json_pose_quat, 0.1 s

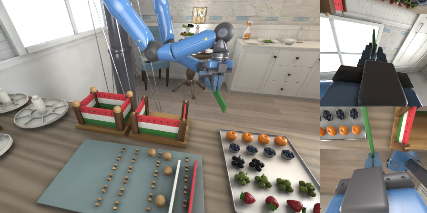R 638 -167 213, 11 -16 -98, -85 -53 -1, 7. L 612 -124 201, 54 -84 0, 84 54 0, 24. Base. Camera 768 -806 539, -46 68 -57, 83 55 -1
{"right": {"position": [0.638, -0.167, 0.213], "rotation": [0.045, 0.870, -0.483, 0.088], "gripper": 0.007}, "left": {"position": [0.612, -0.124, 0.201], "rotation": [0.619, 0.341, 0.620, -0.340], "gripper": 0.024}, "base": [0.000, 0.000, 0.000]}

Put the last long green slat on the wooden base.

{"right": {"position": [0.638, -0.167, 0.214], "rotation": [0.044, 0.869, -0.484, 0.089], "gripper": 0.000}, "left": {"position": [0.609, -0.120, 0.201]}}
